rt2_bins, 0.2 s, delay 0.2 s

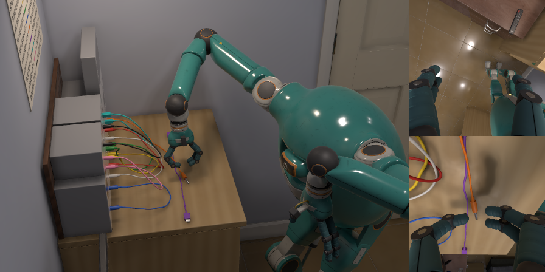R 362 -338 48, 0 16 -99, -97 23 4, 26, tips 0 -22 129, 12 21 131, -12 21 131. L 366 311 262, 0 0 -100, 0 -100 0, 126, tips 0 75 145, 12 -74 147, -12 -74 147. Base. Camera 1128 1046 1305, -43 -69 -58, -85 53 -1

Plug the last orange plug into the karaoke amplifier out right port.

0 128 128 128 128 128 128 203 128 128 128 128 128 128 128 128 128 128 128 128 128 128 128 0 128 128 128 128 128 128 128 128 128 128 128 128
